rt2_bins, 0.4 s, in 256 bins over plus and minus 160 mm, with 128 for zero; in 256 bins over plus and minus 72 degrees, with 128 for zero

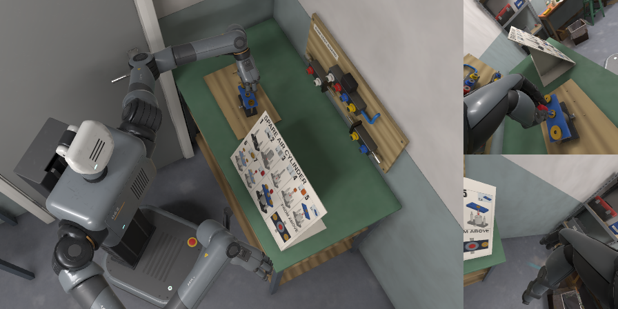R 505 3 295, 0 0 -100, 100 0 0, 96, tips 17 -13 122, 29 106 124, 6 107 125, -18 107 121. L 214 641 149, 1 1 -100, -80 60 0, 9, tips 17 -34 123, 25 -59 125, 6 -60 124, -13 -42 57. Camera 621 -265 1745, -20 35 -91, 91 41 -4

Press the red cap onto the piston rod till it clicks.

0 128 128 128 128 128 128 0 128 128 128 128 128 128 128 128 128 128 128 128 128 127 124 128 128 128 255 128 128 128 128 128 128 128 128 128 128 128 128
